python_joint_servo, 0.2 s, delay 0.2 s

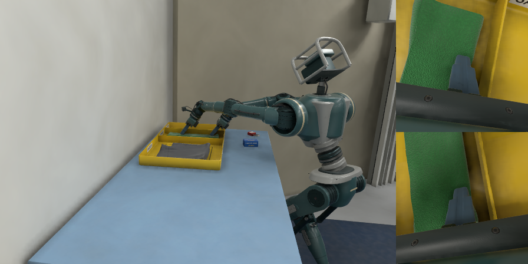R joints 93 -18 -111 39 -76 43 10, 603 211 29, 39 45 -81, 75 -67 -1, 0. L joints 91 15 -113 27 78 -65 -112, 728 349 29, 38 43 -82, 74 -67 -1, 0. Torso joints 266. Base. Camera -863 1419 555, 77 -58 -26, -59 -80 2
right.servo_j([1.623, -0.321, -1.935, 0.683, -1.332, 0.744, 0.171])
right.gripper.move(0.000)
left.servo_j([1.591, 0.268, -1.965, 0.474, 1.364, -1.135, -1.961])
left.gripper.move(0.000)
torso.move(0.266)
base.move(0.000, 0.000, 0.000)

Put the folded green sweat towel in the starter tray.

right.servo_j([1.607, -0.320, -1.923, 0.648, -1.322, 0.752, 0.128])
left.servo_j([1.560, 0.199, -1.946, 0.342, 1.380, -1.126, -2.024])
